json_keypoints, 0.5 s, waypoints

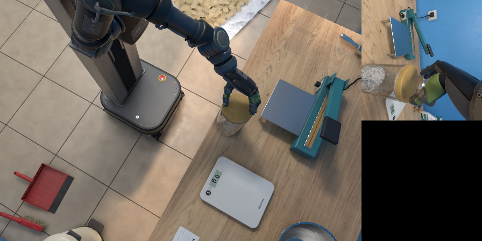R 531 -90 209, 25 -58 -77, 95 31 7, 62, tips 16 9 114, 25 88 113, 7 87 114, -11 88 111, -28 89 95. Camera 502 -416 981, -13 24 -96, 87 49 1
{"arm": {"points": [501.3, -20.5, 302.4, 492.1, -103.2, 206.7, 569.7, -77.5, 212.1], "thumb": [16.4, 8.9, 113.6], "index": [24.5, 87.5, 113.0], "middle": [6.6, 86.6, 114.2], "ring": [-11.4, 88.0, 111.4], "little": [-28.3, 89.3, 94.9]}}

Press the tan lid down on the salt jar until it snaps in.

{"arm": {"points": [502.1, -21.1, 300.1, 497.8, -102.1, 204.7, 565.2, -79.8, 209.4], "thumb": [15.9, 13.8, 113.5], "index": [24.6, 86.2, 112.8], "middle": [6.5, 87.0, 114.3], "ring": [-11.4, 87.8, 111.4], "little": [-28.4, 85.3, 96.6]}}
